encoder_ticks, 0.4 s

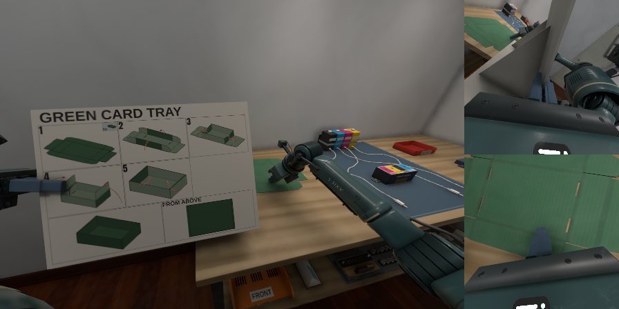R joints 65 15 -52 72 -123 75 -1, 638 -35 18, 40 38 -83, 69 -72 1, 0. L joints -7 47 60 108 -42 103 -13, 276 390 209, 32 -94 -14, -80 -35 48, 3. Torso joints 247. Base. Camera 118 19 402, 86 18 -48, 21 -98 0
2792,2224,1452,2863,644,2900,2031,0,1963,2585,2729,3279,1573,3223,1898,3,247,0,0,2048

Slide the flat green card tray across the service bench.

2740,2317,1459,3021,656,2941,2082,0,1965,2581,2727,3278,1576,3219,1897,0,246,0,0,2048
